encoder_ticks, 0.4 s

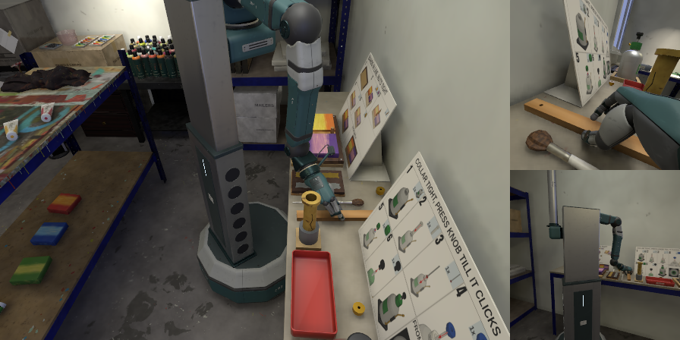R joints 93 91 96 -63 40, 64 -523 19, 36 -43 -83, -56 -81 18, 12, tips 16 28 124, 16 67 125, 6 43 66. Torso joints 898. Base. Camera -454 -963 735, 37 68 -64, 85 -52 -6
3109,3080,3137,1335,2503,12,16,28,124,16,67,125,6,43,66,898,0,0,2048

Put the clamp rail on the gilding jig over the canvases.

3109,3044,3176,1331,2502,0,17,47,118,19,47,119,6,43,64,898,0,0,2048
